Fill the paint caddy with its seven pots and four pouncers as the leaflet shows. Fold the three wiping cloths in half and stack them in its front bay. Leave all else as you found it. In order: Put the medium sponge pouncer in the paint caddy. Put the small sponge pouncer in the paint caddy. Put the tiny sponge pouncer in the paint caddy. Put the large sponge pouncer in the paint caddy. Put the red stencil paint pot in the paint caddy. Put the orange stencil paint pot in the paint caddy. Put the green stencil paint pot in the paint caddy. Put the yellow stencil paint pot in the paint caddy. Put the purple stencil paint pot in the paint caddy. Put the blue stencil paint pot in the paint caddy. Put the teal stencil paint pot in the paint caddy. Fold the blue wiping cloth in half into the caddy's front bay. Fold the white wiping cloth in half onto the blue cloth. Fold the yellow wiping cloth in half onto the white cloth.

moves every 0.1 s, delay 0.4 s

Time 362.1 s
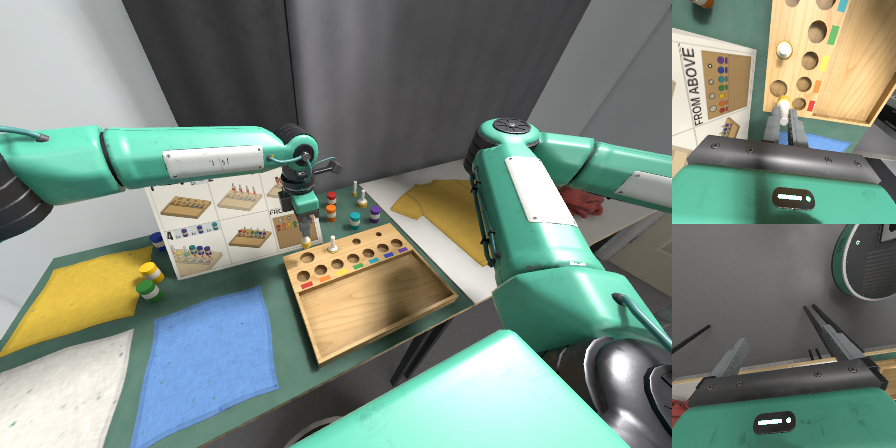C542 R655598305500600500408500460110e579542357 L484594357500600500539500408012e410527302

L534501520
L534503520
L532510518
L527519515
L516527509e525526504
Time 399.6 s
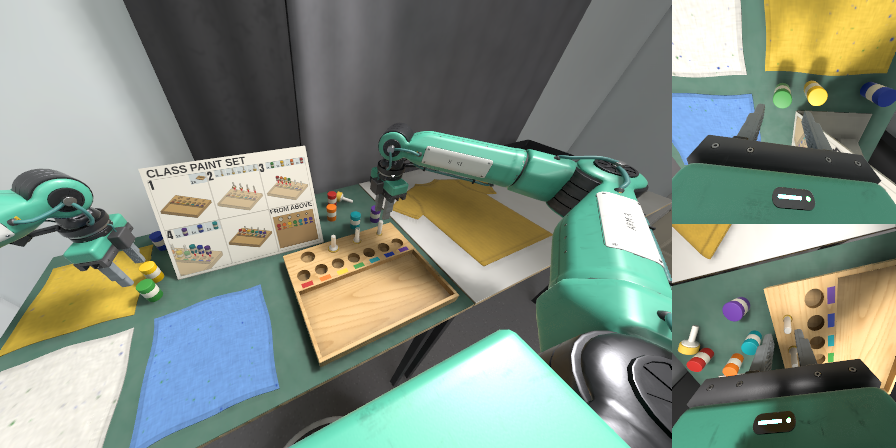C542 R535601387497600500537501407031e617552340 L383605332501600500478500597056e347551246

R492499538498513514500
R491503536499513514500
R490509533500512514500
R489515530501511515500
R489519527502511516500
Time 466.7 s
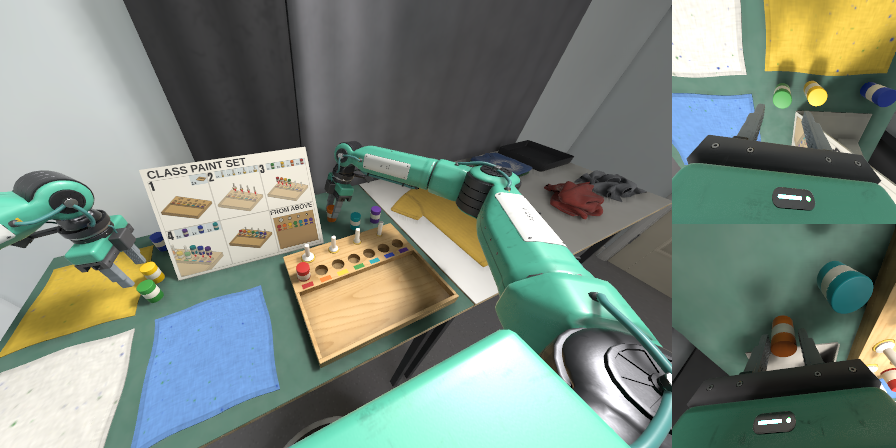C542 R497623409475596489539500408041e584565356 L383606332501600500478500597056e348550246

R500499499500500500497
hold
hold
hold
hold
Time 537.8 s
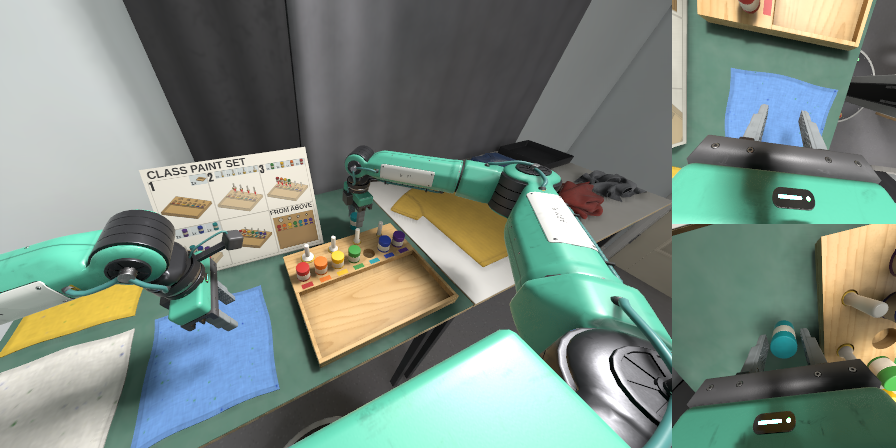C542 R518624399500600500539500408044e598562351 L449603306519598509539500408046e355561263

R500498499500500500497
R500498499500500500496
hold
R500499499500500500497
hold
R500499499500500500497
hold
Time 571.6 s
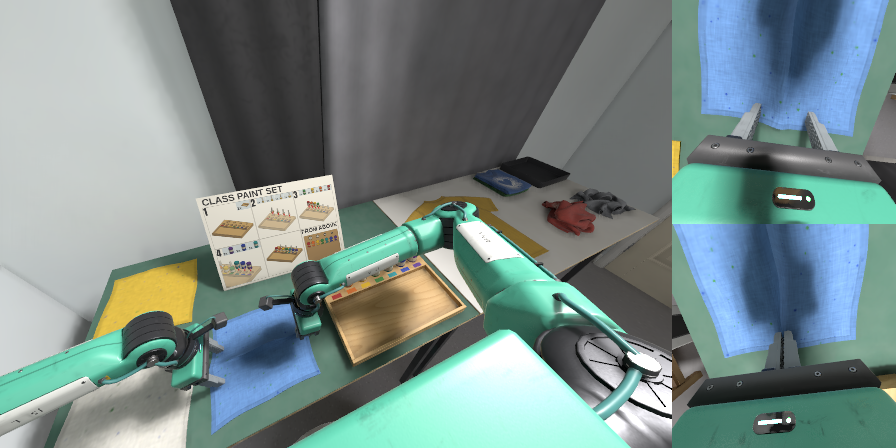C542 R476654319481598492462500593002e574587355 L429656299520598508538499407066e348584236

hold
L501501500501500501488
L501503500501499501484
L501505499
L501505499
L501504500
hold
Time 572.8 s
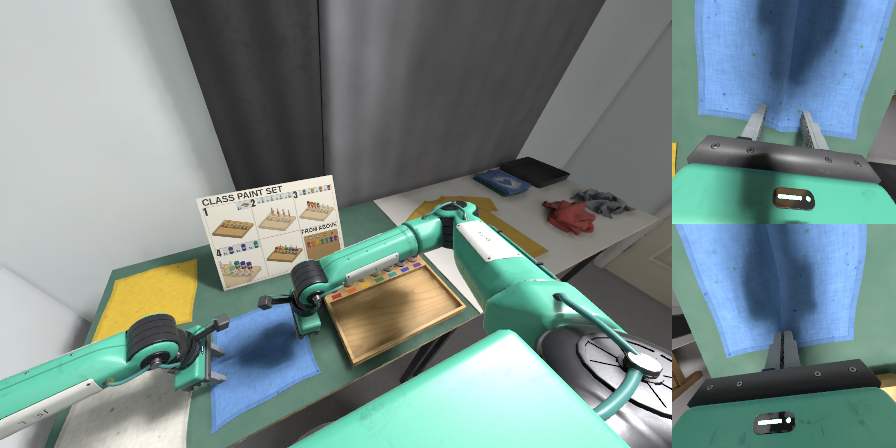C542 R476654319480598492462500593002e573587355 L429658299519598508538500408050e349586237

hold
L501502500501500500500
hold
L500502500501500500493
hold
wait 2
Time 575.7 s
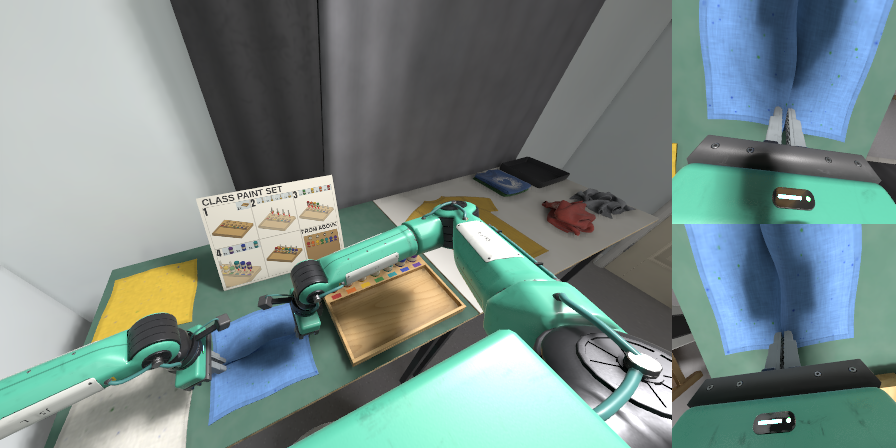C542 R476654319480598492462500593002e573587355 L429658299519598508538500408007e349586237

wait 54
R501498500 L500502499
R501497500 L500500499
R501494499 L500496499
R501491499 L500491499500500500495
R501486499 L501485499
R501484499 L501482499
R501482499 L500480500
R501481499 L500479499
R501481499 L500478499
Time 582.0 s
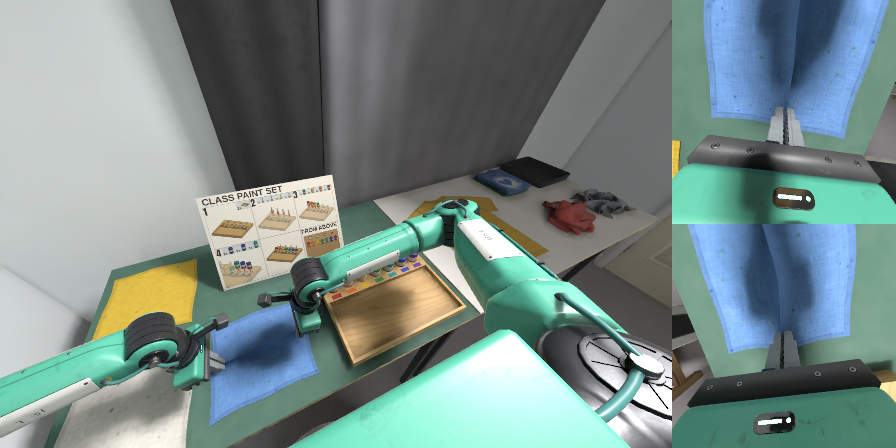C542 R476650319480598492462500593002e574585355 L429654299519598508538500408002e349584236

R501481499 L500478499
R501481499 L500478499
R501481499 L501478499e497487502
R501480499 L501478499
R501480499 L501478500
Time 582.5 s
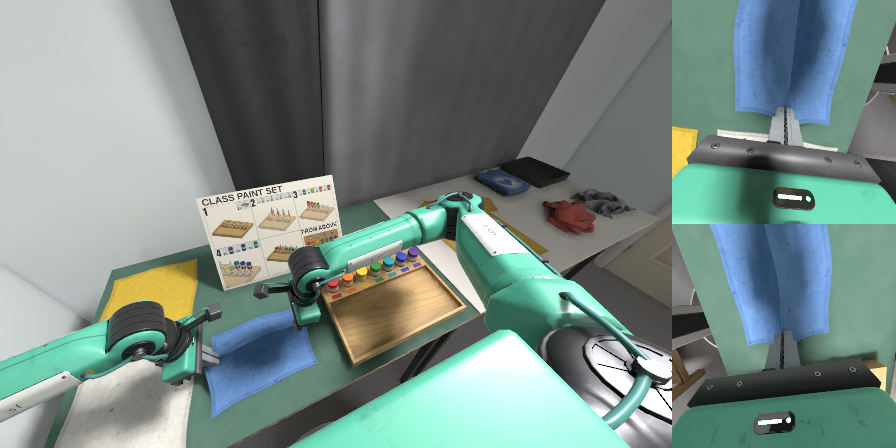C542 R476641319480598492462500593002e574581356 L429644299519598508538500408002e347580236

R501481499 L501478500
R501480500e499485503 L500478499
R501481499e499485503 L500478499
R501480499500499500500e499488502 L500478499
R501482499 L501480499
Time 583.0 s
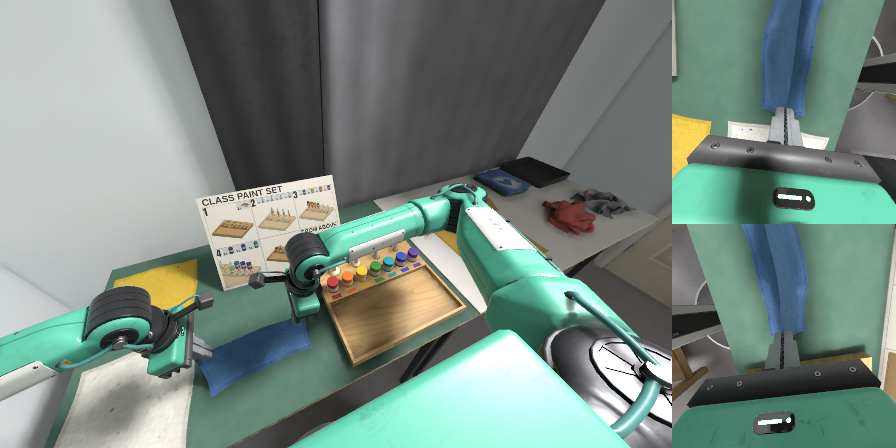C542 R476631319480598492462500593002e573576357 L429632299519598508538500408002e346574237

R501483500 L501482499
R501486499 L501484499
R501489499 L500487499
R501493499 L500491499
R501495499 L500495499
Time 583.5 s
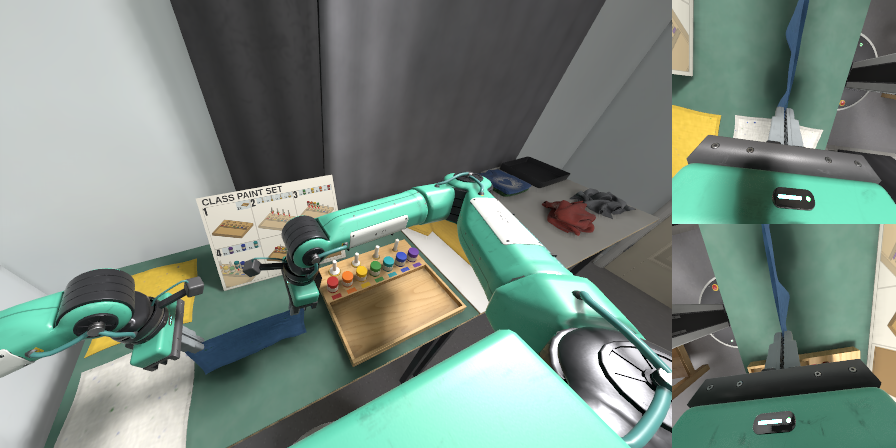C542 R476621319480598491461500592002e573569359 L429622299519598508538500408002e346570237

R501498499501500499500
R501499500 L501499499
R501500500500500500500
hold
hold
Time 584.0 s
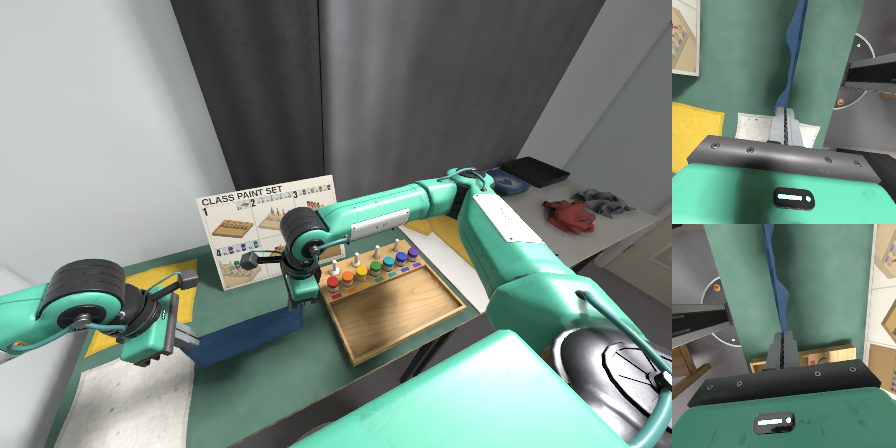C542 R476618319481598492461500592002e572567359 L429618299519598508538500408002e345568237

R501499499
hold
hold
hold
hold
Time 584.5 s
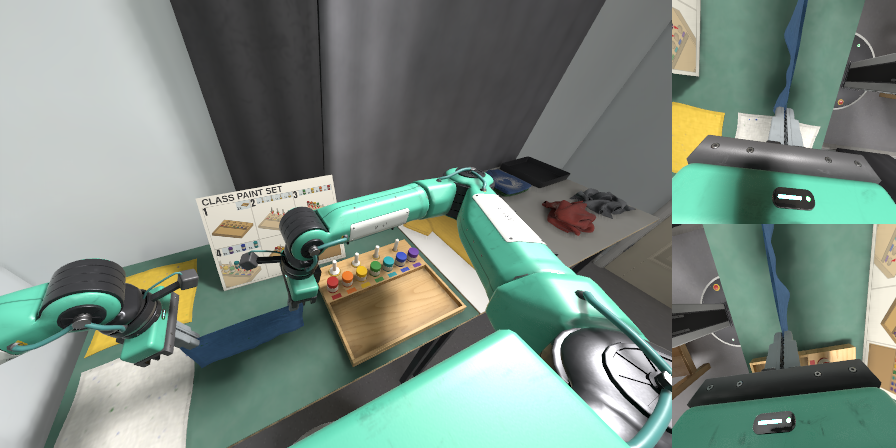C542 R476618319481598492461500592002e573568359 L429618299519598508538500408002e345568238

hold
R504499500 L503499501
R508499502 L507499503
R515499506 L515498506
R521499509 L521498508500500500500
R529499512 L528498512
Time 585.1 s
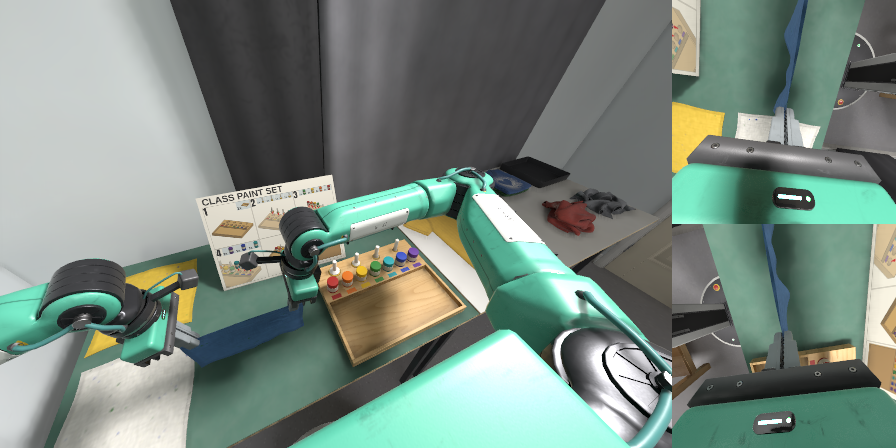C542 R476618319481598492461500592002e573567359 L429618299519598508538500408002e346568238

R534498514 L534498514e516502540
R537498515 L537498516500500499500e519501542
R537498515501500499500 L537498516
R537498516 L537498516
R536497516 L537497516
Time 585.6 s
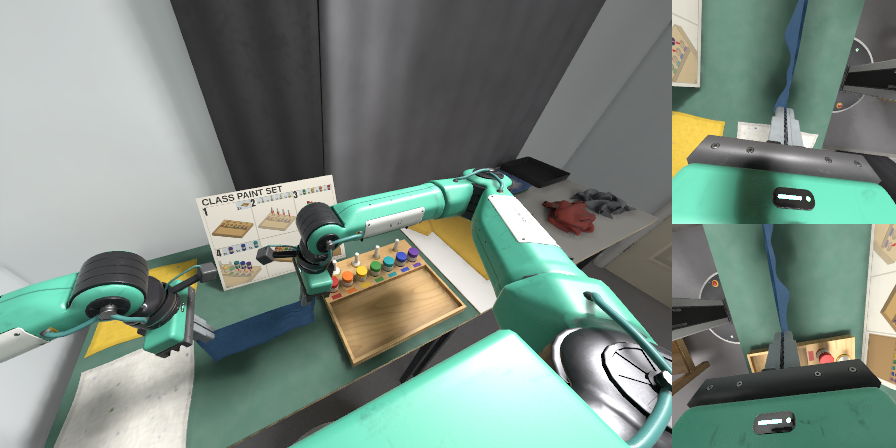C542 R486618323481598492461500592002e588567355 L439618304519598508538500408002e351569253

R537498515e542493477 L537497516
R537498515e541493475 L537498516
R537498516e537494474 L536498515
R536499516e533495474 L536499516
R535500516 L535499516
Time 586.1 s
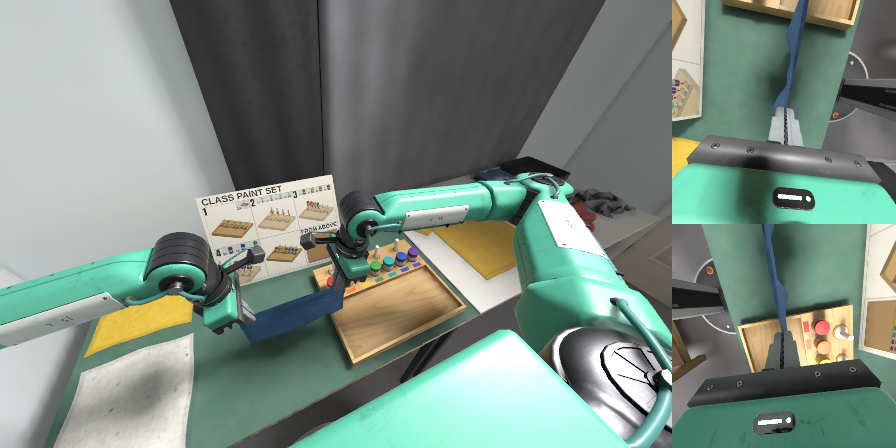C542 R505617332481598492461500592002e610564344 L458617313520598508538500408002e364570274

R536499517 L535499517
R536500518 L536500517
R535500517 L535500517
R535500517 L535500517
R535500517 L535500517
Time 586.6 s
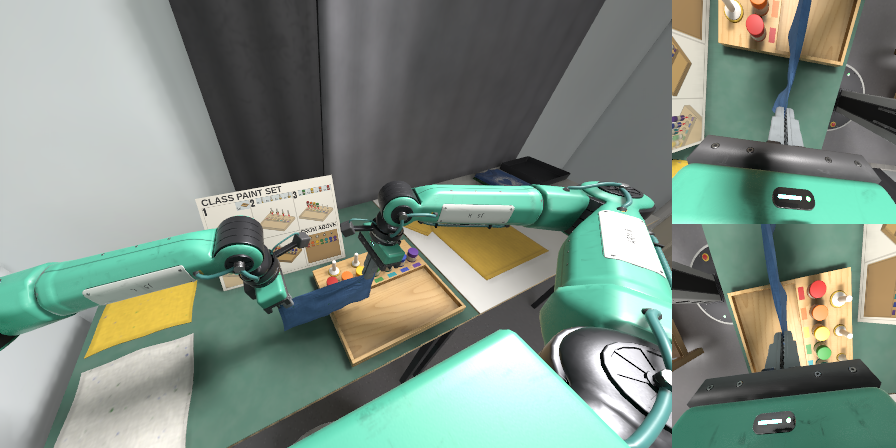C542 R524617341481598492461500592002e628562330 L476617322519598508538500408002e380571290

R535500517 L535500516
R535500518 L535500517
R533502518 L533502518
R529505519 L529505518
R519510518 L520510517
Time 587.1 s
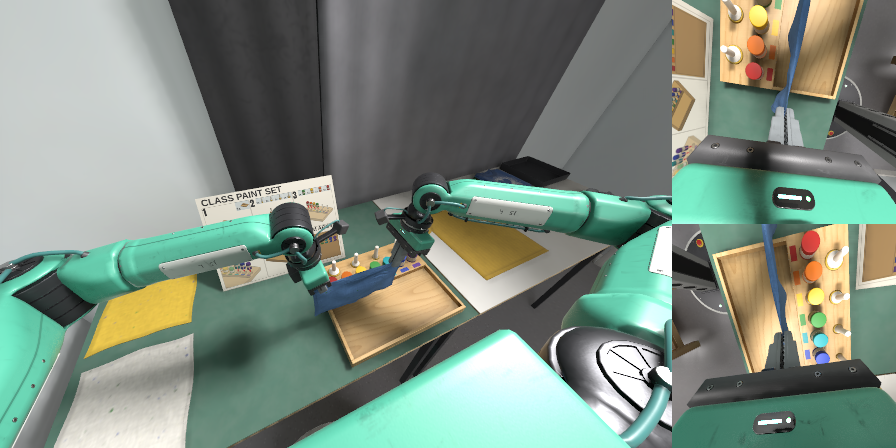C542 R543617351481598492461500592002e639560316 L495617332519598508538500408002e398571301

R510513515 L510513514
R502512509501500499500 L502512509
R499507505 L498508505
R498503501
hold
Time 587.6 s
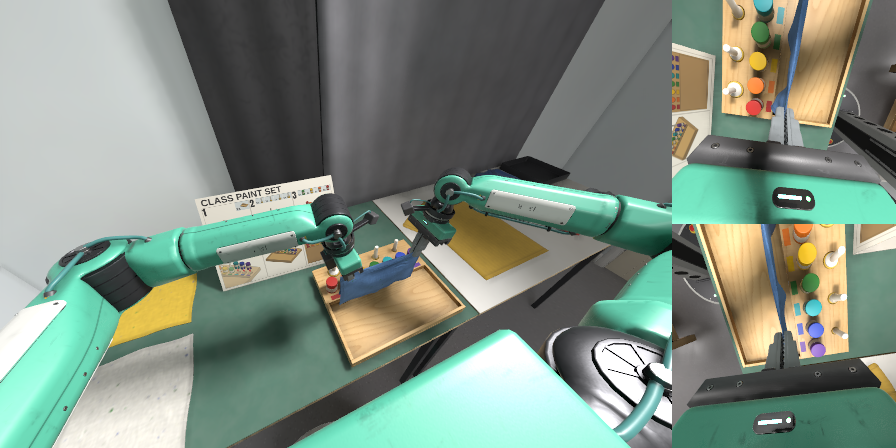C542 R557621361481598492461500592002e642559310 L509621341519598508538500408002e412573306

hold
hold
hold
L499499499
R498498498 L498499498
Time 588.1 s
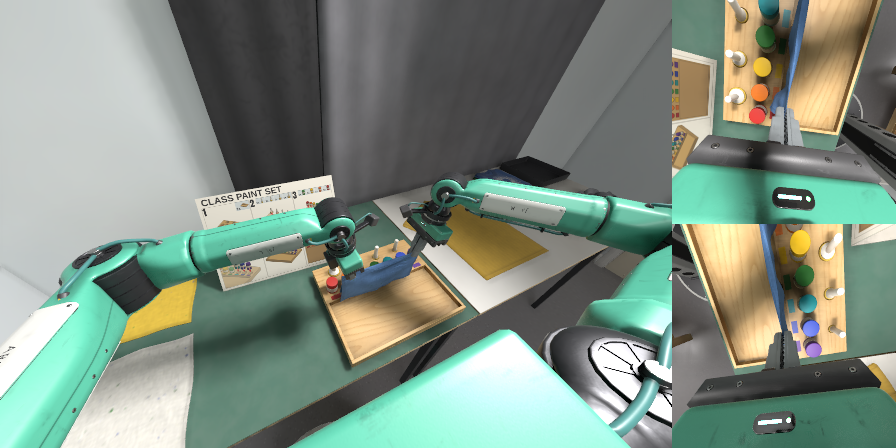C542 R557624363481598492461500592002e642560311 L510624343519598508538500408002e412574306

L498499498
hold
hold
L499499499
hold
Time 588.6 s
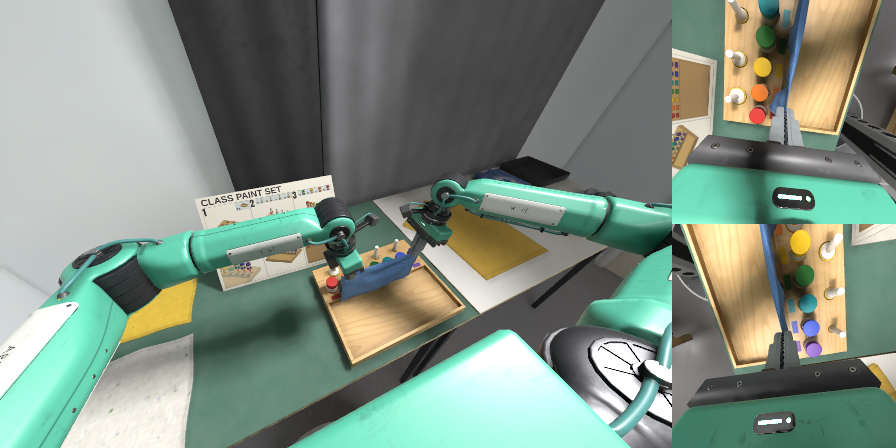C542 R557624363481598492461500592002e642560311 L509624343519598508538500408002e412574306

hold
hold
hold
R500500497500500501500 L500500497
R500501496 L501501496
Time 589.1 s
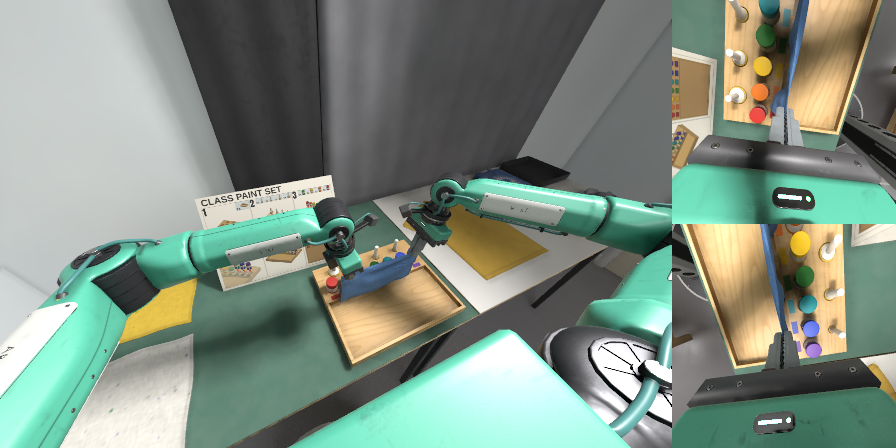C542 R557624363481598492461500592002e642560311 L509624343519598508538500408002e412574306

R501504493501500501500 L502504493501500500500
R502506491 L503506491
R504508490502500501500 L503508489502499501500
R504509489502500501500 L504509488502499501500
R504510489504500502500 L505510488504500502500
R503510489505500502500 L504510488505500502500
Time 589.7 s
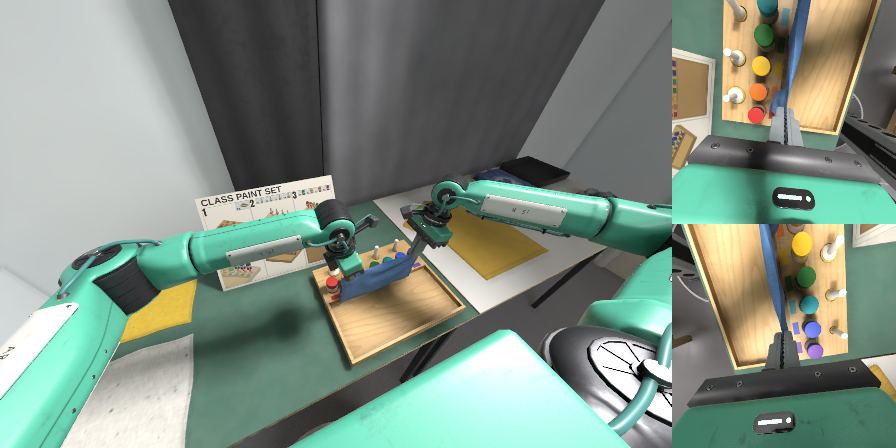C542 R557626361480598493461499592002e643559309 L510625342519598509538501408002e412575306

R503510489506500502500 L504510488506500502500
R503510489506500502500 L503510489506500502500
R503509489506500503500 L503510489506500502500
R504509489506500503500 L504510489506500502500
R504510489506500502500 L504510488505500503500
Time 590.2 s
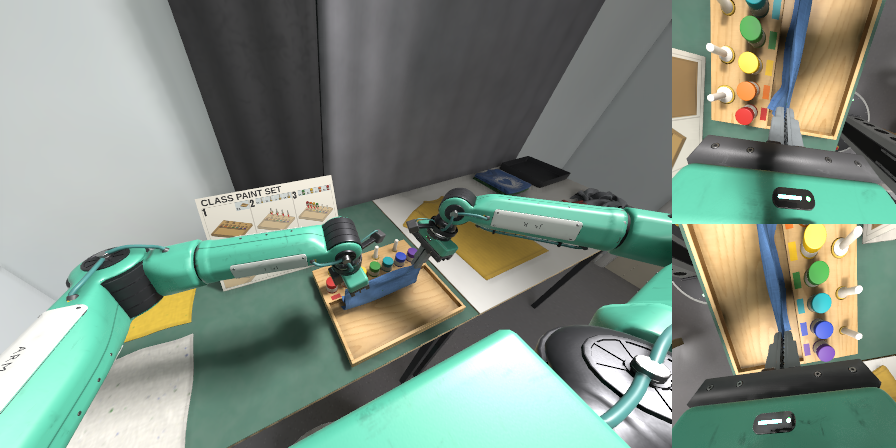C542 R559631356477597499462492592002e646558303 L512631337516598515539508408002e413576306

R503510489505500502500 L504509489505500503500
R503510489505500503500e506499487 L504510489506500502500
R503509489506500503500 L504510489506500502500
R504508489507500502500 L503510489506500502500
R504509488507500502500 L503509489507500503500
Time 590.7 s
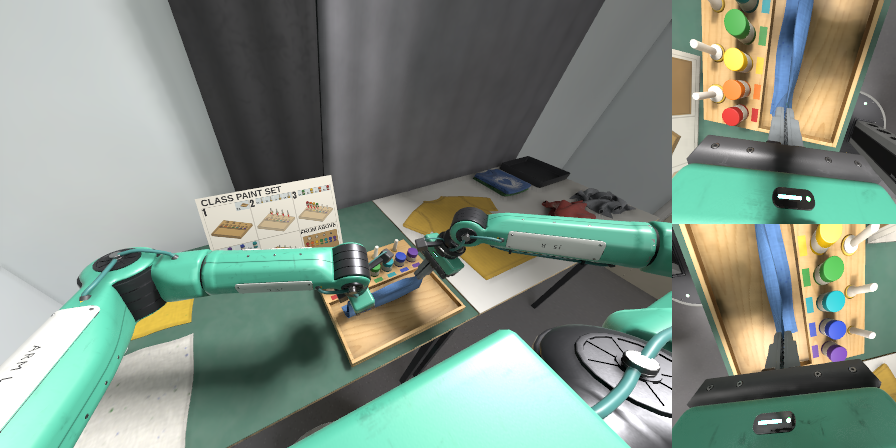C542 R562637351473596509462481591002e650555295 L514637332512596525538518409002e416578307

R503509489507501503500 L504509489508500503500
R503510489507500504500 L504509488508500503500
R504509490508500504500 L504509489508500503500
R504508489508500503500 L504509489508500503500
R503508489508500503500 L504509489508499504500
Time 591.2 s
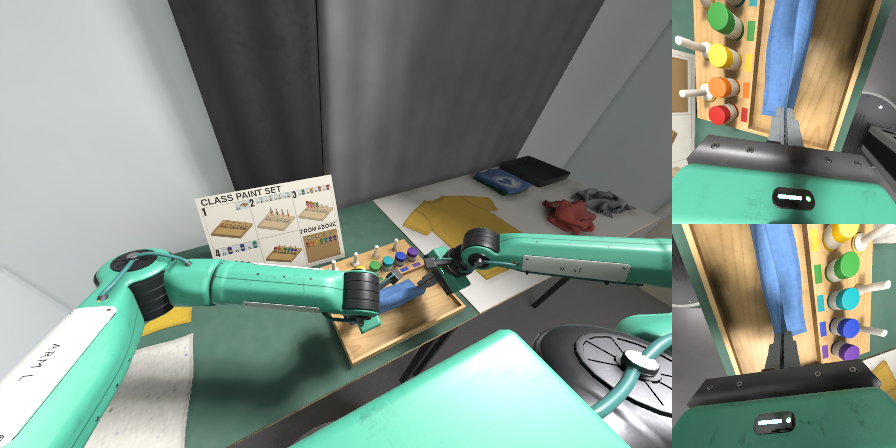C542 R564642346469593520463469588002e652553288 L516642327508593536537530412002e421579308

R503508489508500503500 L504509489508500504500
R503508489509500504500 L504508489509500504500
R503508489509500504500 L503508489510500503500
R503507489507500503500 L503507489507500503500
R503506490505500502500 L503506490504500502500
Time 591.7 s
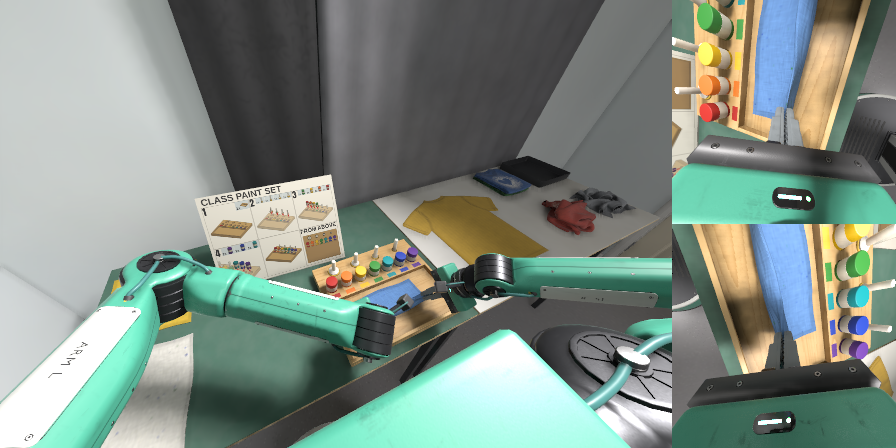C542 R566647341463587533466455582002e654550281 L519647321502587549535545418002e429581308

R502504493 L502504493502500501500
R501503496502500500500 L501503495502500500500
R500501497501500500500 L500501497
hold
hold
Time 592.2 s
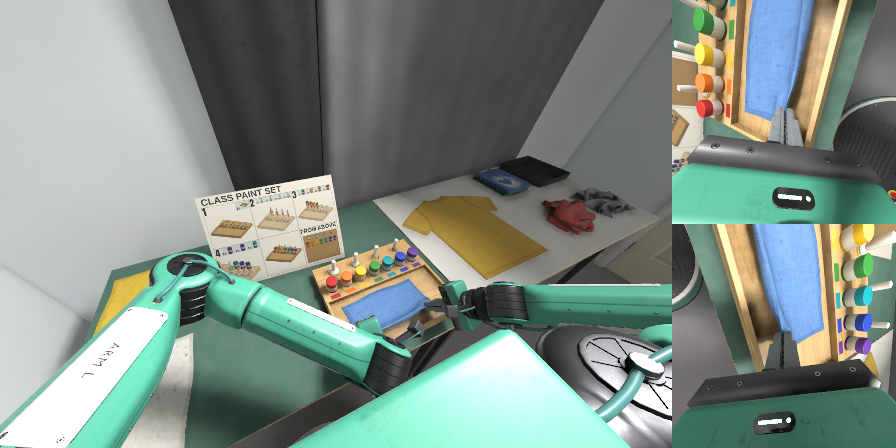C542 R568652336459580543469443576002e654552275 L520651317498581559532556424002e435584309

hold
hold
R499498499500500500510 L500498499500500500510
R499498499500500500511 L500498499500500500512
R500497499 L499497499
R500497499
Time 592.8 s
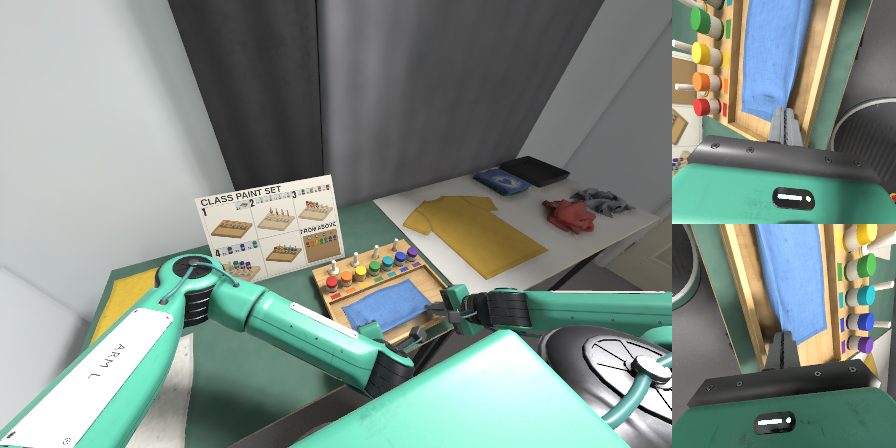C542 R568652336459580544469443576002e655552274 L521652316498580560532557424002e436584308

hold
R499498498 L500498498
R500496497 L501495497
R501493495 L501493495
R502491493 L502491493
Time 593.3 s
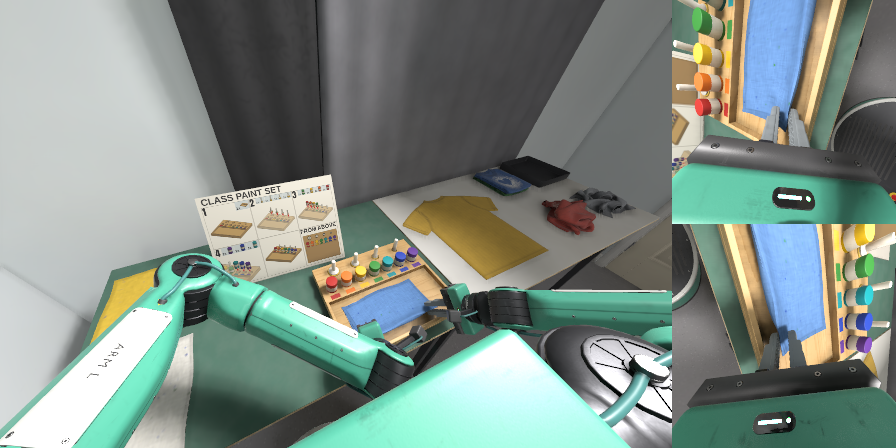C542 R568651336459580543469443576013e655551274 L521651316498580559532557424014e436584309

R502489493 L502490493
R502488493 L502489494
R502488493 L501493496
R501491495 L500497497
hold
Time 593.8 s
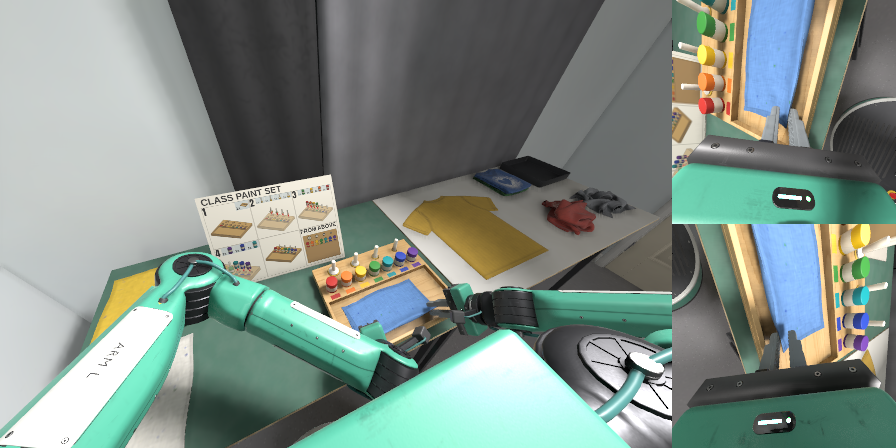C542 R569648334459580543469443576013e655549270 L522648314498580559532557424014e437583309

hold
hold
hold
R499496500499500499517 L499496500499500500516
R498492502497500498500 L497491502496500499500
R495486505493500496500 L495485505492500497500
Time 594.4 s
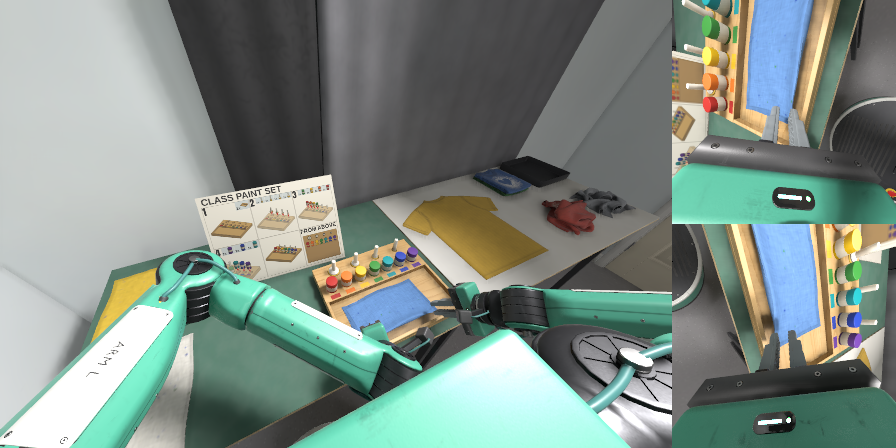C542 R569645332459580543469443576013e655545267 L522646313498580559532557424014e437582309

R493481507489500495500 L492479507489500495500
R489477508486500494500e496496522 L489473509487500494500
R486474509484500493500 L486470509485500494500
R479472507483500493500 L480470506483500493500
R472475502484500493504 L472474503484501493504
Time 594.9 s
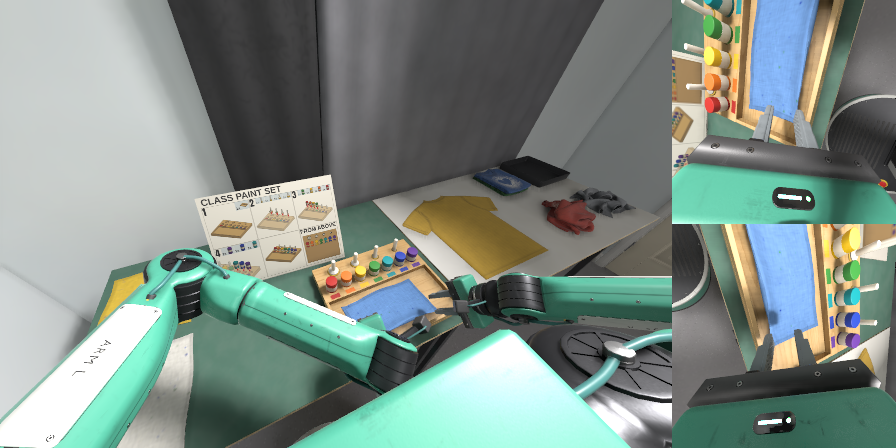C542 R568640335463586535466452581030e653540274 L520641315501586551534547419030e431580309

R462480498488500495500 L462479500488500495500
R455485494492500496504 L454485496492500497503
R452491490494500497500 L451491491495500498500
R451494489496500498503 L451494489496500498503
R451495488496500499500 L451496488496500499500
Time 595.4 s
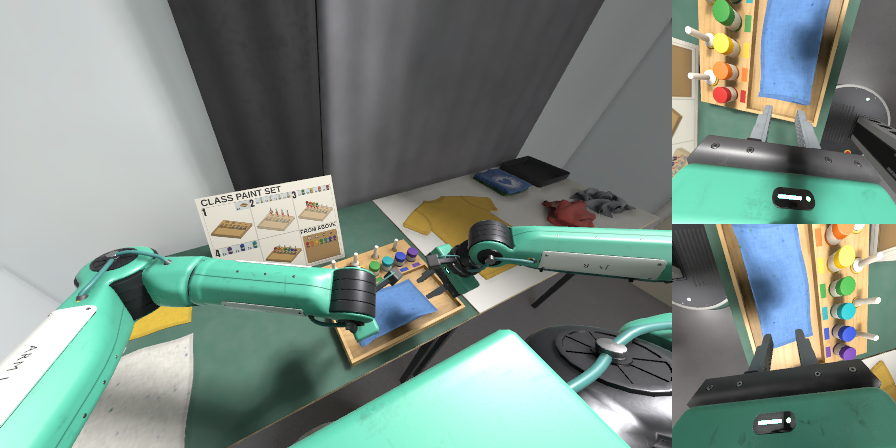C542 R556627337473596510462480590034e651550292 L508627318512596526538520410034e409576305

R451495488496500499503 L450496488496500499504e453493470
R450496488496500498500e454530554 L450496488496500499500
R450496488496500498503e449526551 L450496489496500499503
R450496488496500498500e444523547 L450496488496500499500
R451496488496500499503e443519540 L451496488496500498500
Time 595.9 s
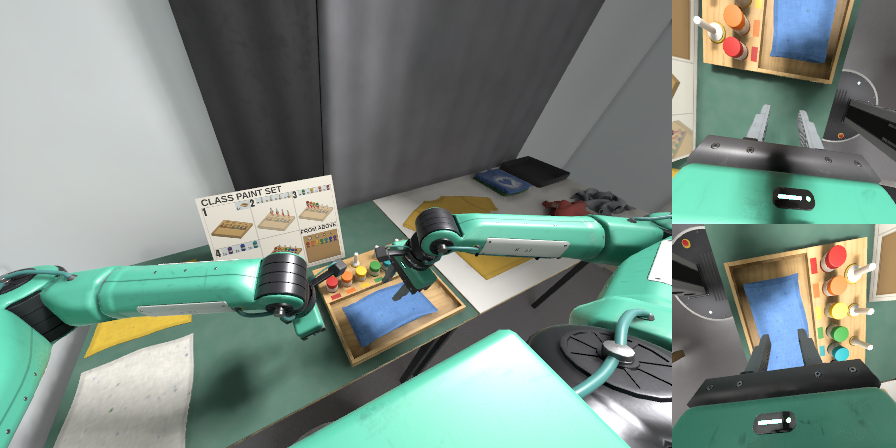C542 R530624332477597501462490592043e635569320 L483624313515597518538511408044e383574292

R451496486496500499500 L451496487496500499500
R451498485497500499500 L451498486496500499504
R451499484498500499500 L451499484
R452500483499500500503 L451500483
R453501481 L451501481
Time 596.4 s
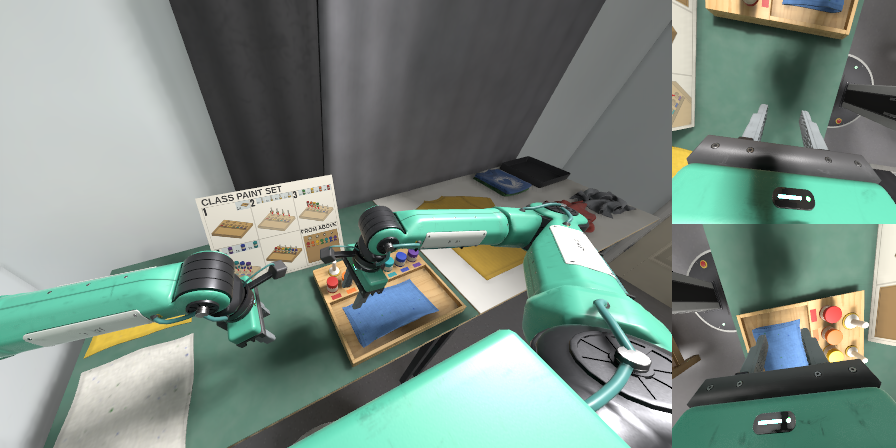C542 R505622327480598494462498592049e607580344 L457622307518598511538503408047e361571269

R453502481 L452503481499500501503
R453502481 L453503481
R453503481500500500503 L454503481e486490443
R454503480 L454502480
R454502480 L453502480
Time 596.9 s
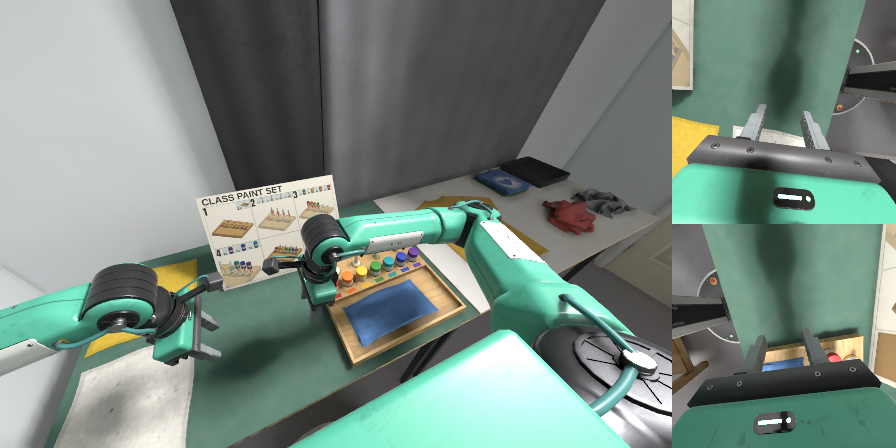C542 R480623318481598492461500592052e576587354 L432622299519598508538500408054e346569240

R455503480 L454503480
R455503481 L455503481500500501504
R454502481 L454502482
R454502481500500501504 L454502481
R455502481 L454503481
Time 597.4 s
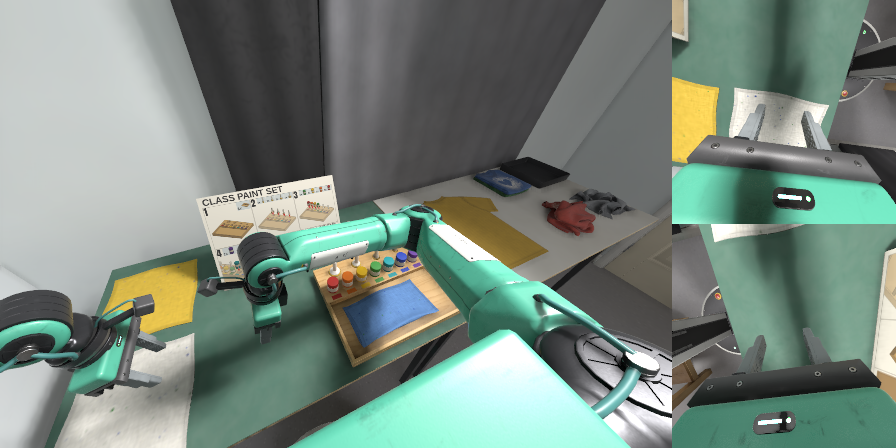C542 R455625308482598492461500592055e546591354 L408625289519598508538500408054e342565210

R455502481 L455503480
R455502481 L455502481
R455503481 L454502481500500501503
R459502483 L459502483
R465501485500500501503 L464501485
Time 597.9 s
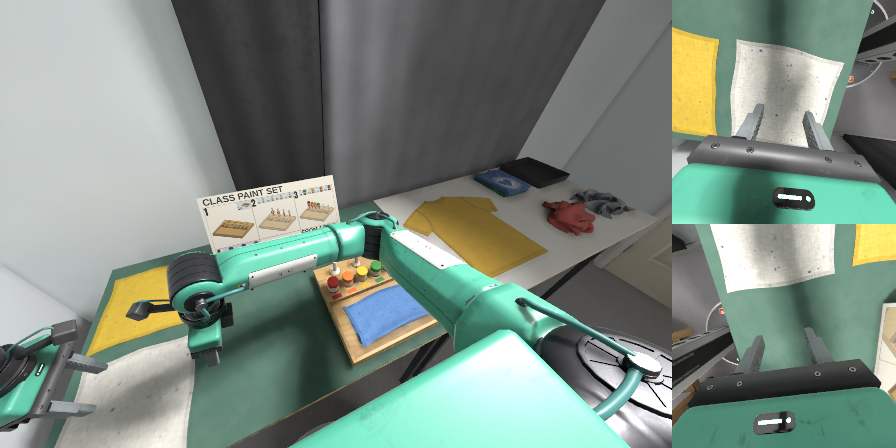C542 R431627299482598492461500592059e521591348 L383626279519598508538500408058e345560187

R476501490 L476500489
R486500494 L485500493
R494499497 L495499497
R499499499
hold
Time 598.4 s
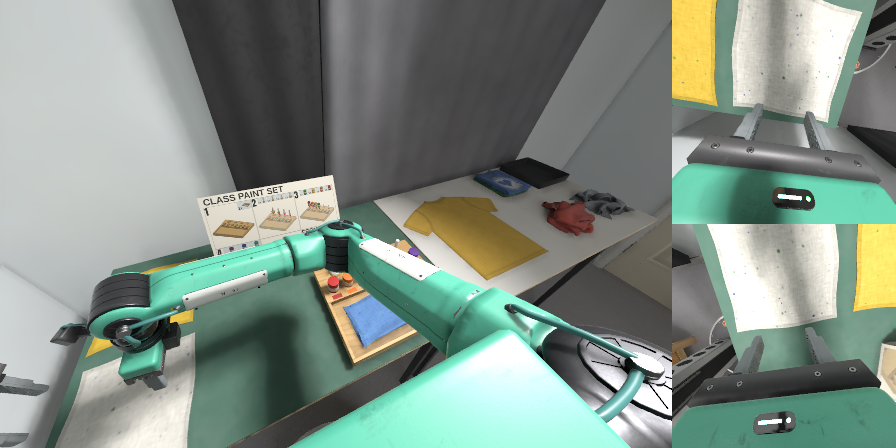C541 R411628291481598492461500592062e503589339 L363628271519598509538501408061e350557175

hold
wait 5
R503499500 L503499500
L503499501
R503499500
L502499500
